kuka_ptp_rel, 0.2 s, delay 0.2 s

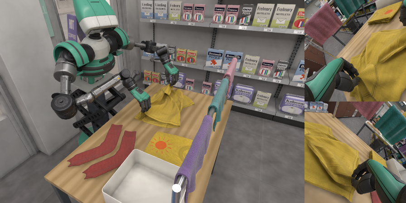R joints 61 50 -59 130 33 -89 66, 477 -121 65, 1 0 -100, 100 0 1, 0, tips 17 43 121, 21 58 124, 4 58 124, -12 56 122, -28 58 109. L joints 62 60 -50 122 55 -72 34, 518 171 97, 0 0 -100, -94 35 0, 0, tips 15 -43 122, 21 -57 125, 4 -57 125, -13 -53 121, -27 -55 109. Torso joints 171. Base. Camera 919 -850 666, -39 74 -55, 89 46 -2

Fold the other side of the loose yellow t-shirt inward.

L: GRIP(0.4)
L: SET_ring({ring_x 0.0, ring_y 1.2, ring_z 0.0})
L: SET_little({little_x -0.1, little_y 1.0, little_z 0.0})
